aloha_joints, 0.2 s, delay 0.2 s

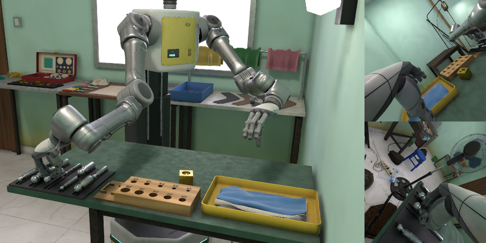R joints 43 28 82 47 -74 -100 77, 339 -733 823, -16 30 -94, -87 -50 -1, 13, tips 16 38 133, 26 67 136, 7 67 134, -11 46 60. L joints 53 1 -34 65 69 -46 -39, 716 -213 927, 13 -48 -87, -24 84 -49, 93, tips 10 4 133, 25 -106 136, 6 -106 136, -11 -107 132. Torso joints 768. Base. Camera 1356 -1152 1303, -69 66 -28, 69 73 2
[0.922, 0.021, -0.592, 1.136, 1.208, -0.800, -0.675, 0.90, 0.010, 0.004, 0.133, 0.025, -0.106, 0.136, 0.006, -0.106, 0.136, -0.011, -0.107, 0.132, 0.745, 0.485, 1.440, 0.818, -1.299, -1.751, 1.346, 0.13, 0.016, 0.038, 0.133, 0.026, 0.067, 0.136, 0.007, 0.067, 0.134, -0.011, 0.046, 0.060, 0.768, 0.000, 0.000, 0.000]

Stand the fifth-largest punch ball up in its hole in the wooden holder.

[0.921, 0.021, -0.592, 1.137, 1.209, -0.800, -0.675, 0.91, 0.010, 0.004, 0.133, 0.025, -0.106, 0.136, 0.006, -0.106, 0.136, -0.011, -0.107, 0.132, 0.806, 0.423, 1.434, 1.012, -1.329, -1.752, 1.222, 0.00, 0.020, 0.067, 0.121, 0.023, 0.049, 0.129, 0.006, 0.054, 0.128, -0.011, 0.046, 0.060, 0.768, 0.000, 0.000, 0.000]
